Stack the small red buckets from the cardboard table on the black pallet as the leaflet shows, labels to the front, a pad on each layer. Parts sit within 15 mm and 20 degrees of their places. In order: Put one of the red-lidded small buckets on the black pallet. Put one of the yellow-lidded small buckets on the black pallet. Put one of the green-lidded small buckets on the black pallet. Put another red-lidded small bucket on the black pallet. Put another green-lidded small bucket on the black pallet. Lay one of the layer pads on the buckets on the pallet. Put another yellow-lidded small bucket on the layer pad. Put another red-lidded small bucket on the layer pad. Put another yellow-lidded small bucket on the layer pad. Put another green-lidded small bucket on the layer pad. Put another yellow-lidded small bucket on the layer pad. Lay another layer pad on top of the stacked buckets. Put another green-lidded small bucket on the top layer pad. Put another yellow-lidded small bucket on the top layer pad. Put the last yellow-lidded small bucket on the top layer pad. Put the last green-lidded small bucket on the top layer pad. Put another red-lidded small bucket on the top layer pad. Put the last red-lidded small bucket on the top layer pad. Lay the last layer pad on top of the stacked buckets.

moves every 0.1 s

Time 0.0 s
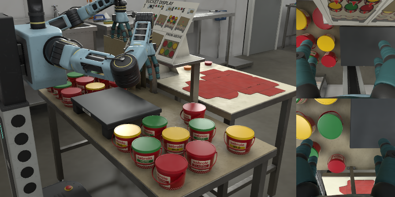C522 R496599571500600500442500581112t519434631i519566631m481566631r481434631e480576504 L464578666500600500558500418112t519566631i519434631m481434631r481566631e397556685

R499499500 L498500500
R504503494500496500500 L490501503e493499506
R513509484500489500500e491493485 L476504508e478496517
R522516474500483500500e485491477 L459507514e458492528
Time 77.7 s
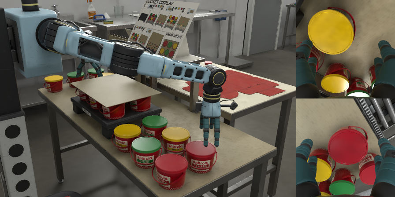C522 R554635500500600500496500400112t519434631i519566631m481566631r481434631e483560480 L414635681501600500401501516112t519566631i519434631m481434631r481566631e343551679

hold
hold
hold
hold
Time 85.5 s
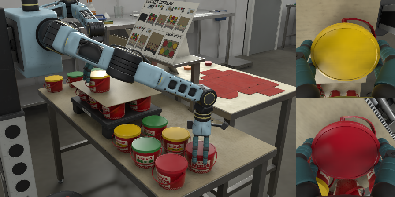C522 R547653499500600500482500402106t520440632i519563632m481562632r481439632e481564479 L441612600500600500416500446112t519564631i519434631m481434631r481565631e401538662

Ri500435495 Lt500500501
R499498500 L499497500t500499501
R499486500 L499485500t500498501i500504502m500504502r500497502
R499470500500501500500 L497472503m500505502r500496502
R499449500500504499500 L490464516t500497501i500504502m500505502
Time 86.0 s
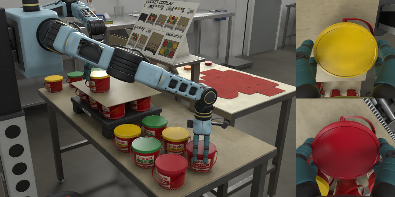C522 R547650499499600500482500402106t520440632i519562632m481562632r481439632e480563477 L442608600500600500416500446111t519563632i519436632m481436632r481564632e400536663

R497434501500507499500 L479467531t500499500i500501500m500502500r500498500
R496426504500509499500 L471480546t500502499i500499499m500498499r500501499
R494426508500509500500 L466494555t499503499i500497499r500503499e443500531
R489430517500509501500 L465506559t499503499i500497499m500497499r500503499
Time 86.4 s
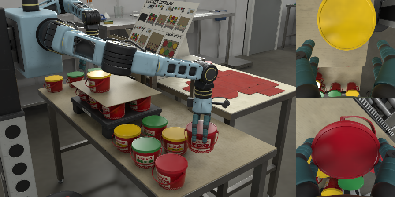C522 R547629500501600500474500404106t520440632i519562632m481562632r481439632e477556471 L434600612501600499416500446111t519564631i519436632m481437632r481563632e385534672

R484436525500510501500 L464513560m500498499
R477444536500510500500 L464517559t500501500m500498499r500501499
R471453544500510500500 L462519558
R466463552500510500500 L461520557
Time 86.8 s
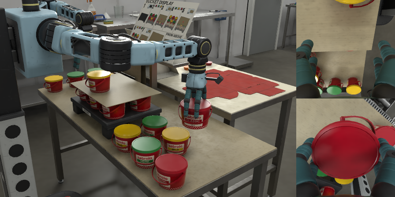C522 R541610510501600500463500407106t520440632i519562632m481562632r481439632e475553469 L423605632501600499416500446112t519566631i519435632m481434631r481565631e362539679

R464472556500510501500 L460520557
R462481559500510501500t498540501i501435495m501436495r501563495 L459520556
R462487560501509501500i501435495m501436495r501563495 L457520555
R461491561501509500500i501435495m501436495r501563495e515501518 L456521553
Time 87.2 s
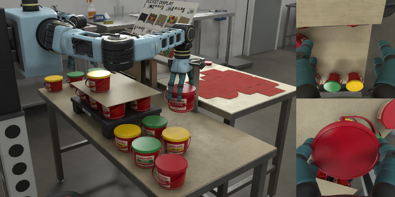C522 R529604529500600499453499412105t520441632i519562632m481562632r481439632e478553472 L410611650501600499416500446112t519566631i519435632m481434631r481566631e339547678

R461494561501509500500i501435495m501436495r501563495 L454521552
R460496561500510500500i501435495m502436495r502563495 L454521552
R460497561500510501500i502435495m502436495r502563495 L453520552
R461497561500510501500i502435495m502436495r502563495 L453520551e458514471
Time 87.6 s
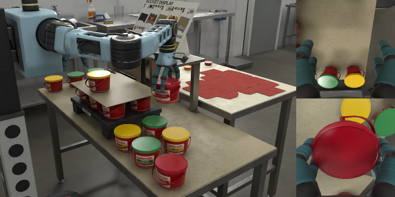C522 R516603549500600499443500418105t520441632i519562632m481562632r481439632e483554480 L396618667501600499416500446112t519566631i519435632m481434631r481566631e320552670

R462497561501509500500i502435495m502436495r502563495 L452520550
R461497561501509500500i502435495m502436495r502563495 L452521550
R461498560501509500500i502435495m502436495r502562495 L451521549
R461498560501509500500t498540502i502435495m502436495r502562495 L450520549
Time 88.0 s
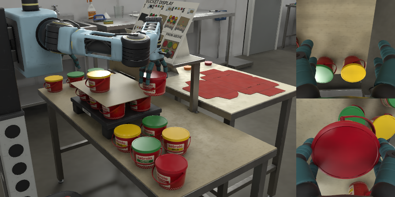C522 R504603569500600499434500424105t520441632i519562632m481562632r481439632e490556494 L381624684501600499416500446112t519566631i519435632m481434631r481566631e309556661

R461498560501510500500i502435495m502436495r502562495e512502555 L450520548
R462498559501510500500i502435495m502436495r502562495 L450520548
R461498559500510500500i502435495m502436495r502562495 L450519547
R462497559500509500500i502435495m502436495r502562495 L454517543
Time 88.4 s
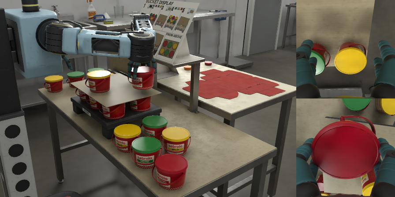C522 R491603589500600499426500433105t520441632i519562632m481562632r481439632e493557513 L365631699500600498416500446112t519566631i519435632m481434631r481566631e304557656

R462498559500509500500i502435495m502436495r502562495 L460514536
R462497559501509500500i502435495m502437495r502562495 L473510523
R463498557501509500500i502435495m502437495r502562495 L485505511
R466498552501508500500i502435495m502437495r502562495
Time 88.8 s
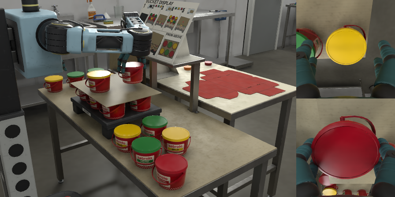C522 R479602609500600499419499441105t520441632i519562632m481562632r481439632e490557534 L355635709500600499416500446112t519566631i519435632m481434631r481566631e304557656

R470498544501507500500i502435495m502437495r502562495
R480498529501505500500i502435495m502437495r502562495 L499499499501500500500
Ri502435495m502437495r502562495
Ri502435495m503437495r503562495
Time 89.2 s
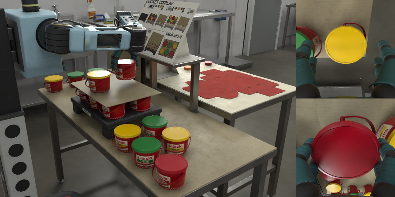C522 R471603621500600498416499446105t520441632i519562632m481562632r481439632e485557547 L354635709500600499416500446112t519566631i519435632m481434631r481566631e304557656

Ri503435495m503437495r503562495
Ri503435495m503437495r503562495
Ri503435495m503437495r503562495
Ri503435495m503437495r503562495 L500499499
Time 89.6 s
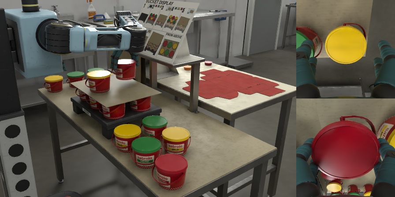C522 R471603621500600499415499447105t520441632i519562632m481562632r481439632e485557547 L354635709500600500416500446112t519566631i519435632m481434631r481566631e304557656

Ri503435495m503437495r503562495
Ri503435495m503437495r503562495 L501498497
Ri503435495m503437495r503562495
Ri503435495m503437495r503562495
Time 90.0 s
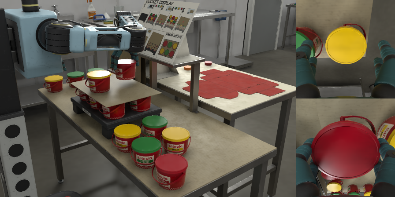C522 R471603621500600499416499447105t520441632i519562632m481562632r481439632e485557546 L355635709500600500416500446112t519566631i519435632m481434631r481566631e304557656

Ri503435495m503437495r503562495
Ri503435495m503437495r503562495
Ri503435495m503437495r503562495
Rt497540502i503435495m503437496r503562496
R500501498501500499500i503435495m503437496r503562496 L497505502e504492505
R500508498i503435495m503437496r503562496 L493517508e508492509
R500515497i503435495m503437496r503562496 L491530510501500500500e513494514
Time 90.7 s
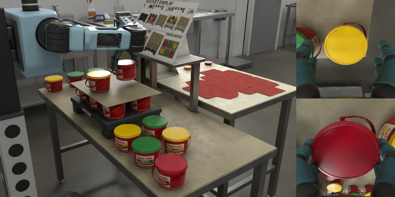C522 R471604621501600500415500447106t519440632i519562632m481562632r481439632e485557546 L354638710500600499416500446112t519566631i519435632m481434631r481566631e305555657

R500519497i503435495m503437496r503562496 L492539509
R500517498i503435495m503437496r503562496 L494539505
R500513498i503435495m503437496r503562496 L496533502
R499508498i503435495m503437496r503562496 L498523500e513496512
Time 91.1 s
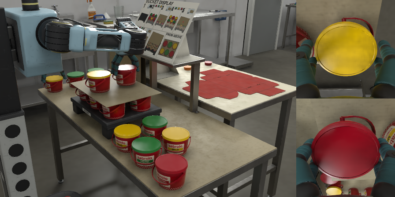C522 R471610621501600500415500447106t519440632i519562632m481562632r481439632e485559545 L352651713500600500416500446112t519566631i519435632m481434631r481566631e310554662

Ri503435495m503437496r503562496 Le509496508
R499500498i503435495m503437496r503562496
Ri503435495m503437496r503562496
Ri503435495m503437496r503562496 Li500501500
Ri503435495m503437496r503562496
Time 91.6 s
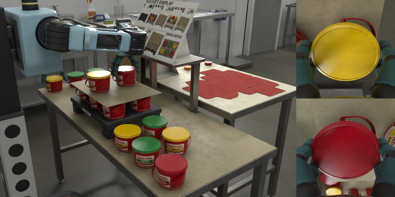C522 R471611621500600500415500447106t519440632i519562632m481562632r481439632e485560545 L352653713500600500416500446112t519566631i519433631m481433631r481566631e312553664

R500500499t499531503i503450501m503452501r503547501 Lt500493502i500511503m500511503r500489503
Rt499510503i501483504m501484504r501516504 Lt500477505i500536506m500536506r500464506
Rt500499500i500501500m500501500r500499500 Lt500461504i500559501m500559500r500441500
Rt500497500r500498500 Lt500457502i500566496m500565495r500435495
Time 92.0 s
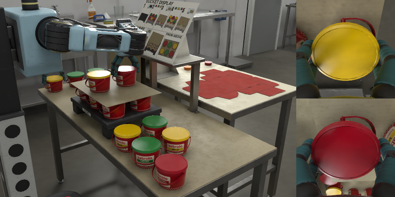C522 R471611621500600500415500447112t519437631i519565631m481565631r481437632e485560545 L352652713500600500416500446107t519561632i519438632m481438632r481561632e312553664

R499499499m500499501 Lm500565495r500436494
Ri500498501 Lm500564495
R499497499r500503501 L500498499
R499486499t500502501i500497501 L500486498
R501473497501499500500t499503502i500496502m500496502r500504502 L501470498
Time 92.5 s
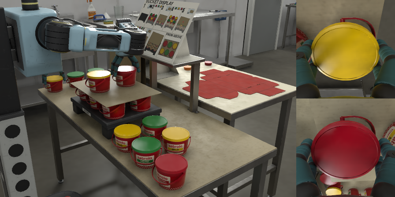C522 R471611621500600500415500447112t519435631i519566631m481566631r481435631e485560545 L352652713500600500416500446106t520559632i519438632m481438632r481560632e311553663

R511465487501496500500r500504502 L505450495
R523468475500491500500t500499500i500499500m500499500r500501500 L510437491
R536481463500487500500t500497499i500502499m500502499r500498499 L520432485
R543496457500485500500r500496499 L528434480500501500500
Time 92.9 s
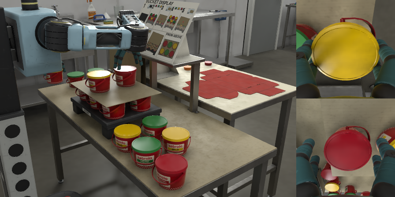C522 R477601615501600501420501440111t519436632i519563632m481563632r481438633e489555539 L355635711500600501416501446106t520559632i519438632m481438632r481559632e305552658

R545507454500485500500m500503499r500496499 L538442475e501502500
R544513452500484500500i500502499 L544450471
R541515448499484500500 L549459467499501500500
R538516446499484500500 L552465464
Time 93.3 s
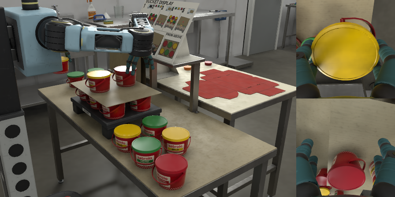C522 R492604600500600501432501426112t519435632i519566631m481565632r481434632e492556523 L368618702500600501415500447105t520559632i519438632m481438632r481559632e306552658

R534516443499484500500 L555471461
R530516441500484500500 L557475460500501500500
R526516439500484500500 L558479459
R523518438500485500500 L559481459
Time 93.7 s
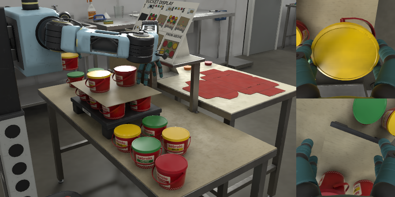C522 R503609582500600501447501415112t519435632i519566631m481566632r481434632e492558505 L387610690499600501415500447105t520559632i519438632m481438632r481559632e314551666

R520523439500485500500 L559483459t498461502i501565495m501564495r501438494
R517529442499485500500 L559484459499501499500i501565495m501564495r501438494
R514539451499484500500 L559484459499502499500i501565495m501564495r501439494
R510547460499484500500 L559485459i501565495m501564495r501439494
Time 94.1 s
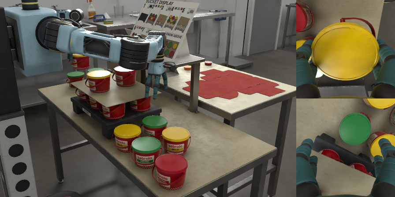C522 R509618563500600501463501407112t519435632i519566631m481566632r481434632e487558489 L406605677499600500415500448105t520559632i519438632m481438632r481559632e330548675

R507550473500486500500 L559485459i501565495m501564495r501439494e565488516
R503546483500488500500e496510495 L559486459i501565495m501564495r501439494
R501531492500492499500 L559486459500501499500i501565495m501564495r501439494
R500515496 L559487459i502565495m502564495r502439494
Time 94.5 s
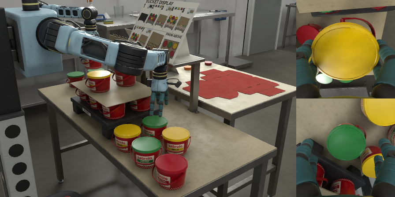C522 R511634556499600500477500403112t519435632i519566631m481566632r481434632e485562486 L426601665499600500414499449105t520559632i519438632m481438632r481559632e351544680

R499505498 L559490459500501499500i502565495m502564495r502439494
L558494460500501499500i502565495m502564495r502439494
L552501464i502565495m502564495r502439494
L542508470500501499500i502565495m502564495r502439494
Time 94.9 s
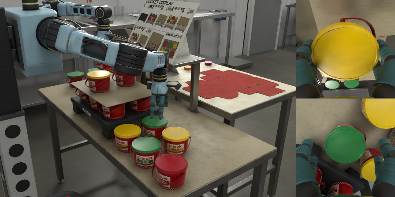C522 R511635556500600500478500402112t519435632i519566631m481566632r481434632e485562485 L445600652499600500414499450105t520559632i519438632m481438632r481559632e373542677

L526509481i502565495m502564495r502439494
L512505490t498461502i502565495m502564495r502439494
Li502565495m502564495r502439494
Li502565495m502564495r502439494
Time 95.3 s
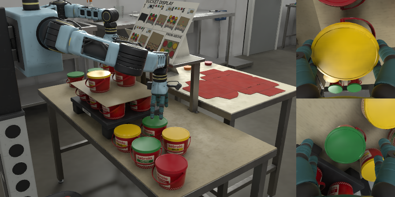C522 R511635556500600500478500402112t519435632i519566631m481566632r481434632e485562485 L452603647499600500413499450105t519559632i519438632m481438632r481559632e381543675

Li502565495m502564495r502439494
L499497500500500499500i502565495m502564495r502439494
Li502565495m502564495r502439494
Li502565495m502564495r502439495
Li502565495m502564495r502439495
Li502565495m502564495r502439495
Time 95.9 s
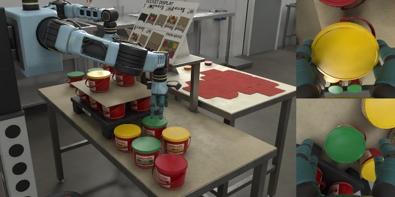C522 R511635556500600500478500402112t519435632i519566631m481566632r481434632e485562485 L452602647500600500413500450105t519559632i519438632m481438632r481559632e381543675

R498499501 L498498500i502565495m502564495r502439495
Li502565495m502564495r502439495
R498498501 Li502565495m502564495r502439495
L498498500i502566495m502564495r502439495
L498498500i502566495m502564495r502439495
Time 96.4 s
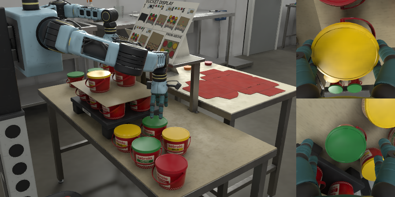C522 R511635556500600500478500402112t519435632i519566631m481566632r481434632e485562486 L452603647500600500413500450105t519559632i519438632m481438632r481559632e381543675

Li502566495m502564495r502439495
Li502566495m502564495r502439495
R494506500 L498502500i502566495m502564495r502439495
R487518502 L498509500i502566495m502564495r502439495
R484531503 L498515500i503566495m503564495r503440495
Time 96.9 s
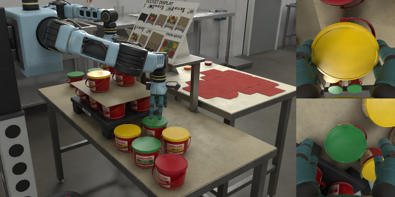C522 R510637556500600500478500402112t519435632i519566631m481566632r481434632e485562486 L452604648500600500413500450105t519559632i519438632m481438632r481559632e380544675

R486540503 L498518500i503566495m503564495r503440495
R491540501 L498517500i503566495m503564495r503440495
R494535500 L499514500i503566495m503564495r503440495
R497524499 L499509499i503566495m503564495r503440495
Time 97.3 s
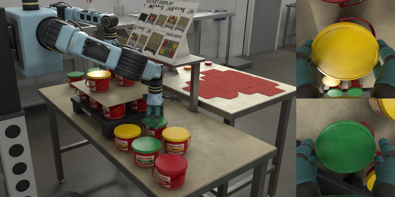C522 R506650557500600500478500402112t519435632i519566631m481566632r481434632e485567488 L452610648500600500413500450105t519559632i519438632m481438632r481559632e381546676

R498513499 Li503566495m503564495r503440495
R498505499500500500500 Li503566495m503564495r503440495
Rr500501500 Li503566495m503564495r503440495
Rt500501500 Li503566495m503564495r503440495
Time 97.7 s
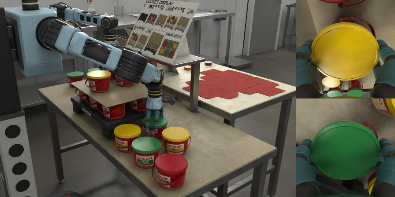C522 R506653557500600500478500402112t519433631i519566631m481567631r481433631e485568489 L452611648500600500413500450105t519559632i519438632m481438632r481559632e381547675

Rm500499500r500502500 Li503566495m503564495r503440495
Rt500508502i500489503m500489503r500511503 L499501500t498470503i502551501m502549501r502454500
Rt500524506i500464506m500464506r500536506 Lt499490502i501517504m501517504r501484503
Rt500539505i500441500m500442500r500559501 Lt500501500i500499500m500499500r500501500
Rt500544503i500435495m500435496r500565496 Lt500502500i500499500m500498500r500502500
